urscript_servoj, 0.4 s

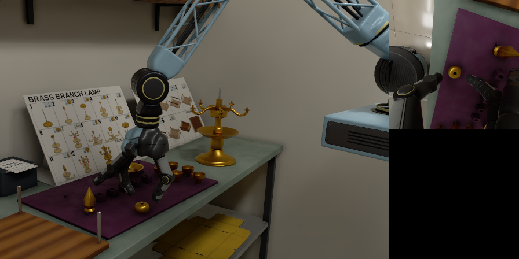R joints -44 47 9 100 -15 32 41, 505 530 70, 4 1 -100, 93 36 4, 52, tips 0 -39 175, 30 122 159, 0 37 178, -30 123 158. Torso joints 559. Camera -275 1194 476, 66 -72 -23, -73 -68 5
servoj([-0.7708, 0.8229, 0.1504, 1.7473, -0.2552, 0.5555, 0.7152])
rq_move(167)
set_thumb([0.000, -0.039, 0.175])
set_index([0.030, 0.122, 0.159])
set_middle([0.000, 0.037, 0.178])
set_ring([-0.030, 0.123, 0.158])
set_torso([0.559])

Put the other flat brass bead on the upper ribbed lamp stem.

servoj([-0.7752, 0.8641, 0.1401, 1.7344, -0.2601, 0.5262, 0.7165])
set_index([0.030, 0.125, 0.157])
set_middle([0.000, 0.036, 0.178])
set_ring([-0.030, 0.124, 0.157])
